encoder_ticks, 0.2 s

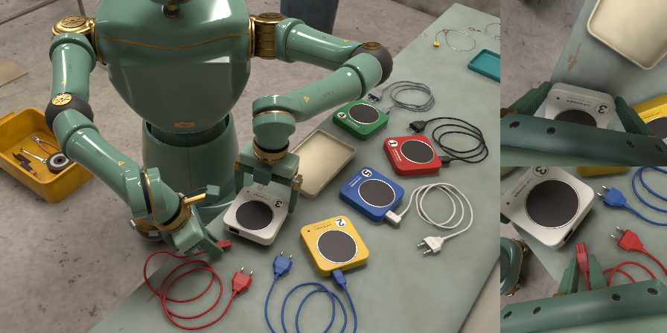R joints 118 -1 -85 41 -94 90 -95, 708 74 18, -2 52 -86, 95 28 15, 18. L joints 132 41 -97 100 134 -106 64, 605 187 34, 9 -3 -100, 48 88 1, 109. Torso joints 77. Camera 1213 80 798, -67 8 -74, 9 100 3
3386,2031,1083,2510,973,3073,965,18,3554,2514,942,3189,3575,838,2777,109,77

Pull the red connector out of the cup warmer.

3386,2030,1082,2508,973,3075,964,0,3540,2520,938,3202,3554,857,2791,100,77
